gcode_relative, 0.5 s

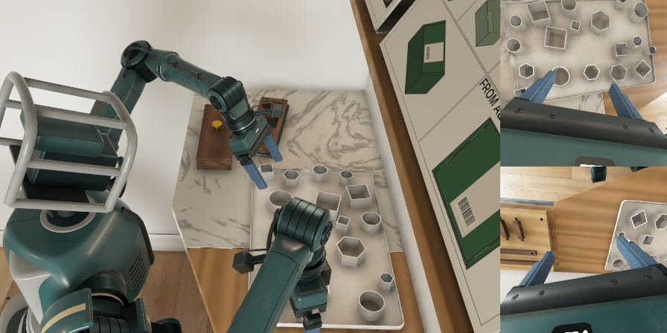R 370 -300 247, 0 0 -100, 0 100 0, 110. L 460 124 178, 39 -31 -87, -61 -79 1, 95. Base. Camera 162 -763 986, 21 73 -65, 96 -27 0

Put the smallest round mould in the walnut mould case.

T2 G91 G1 X-3.2 Y-107.9 Z-20.1 A0.2 B0.0 C0.0 S37.5
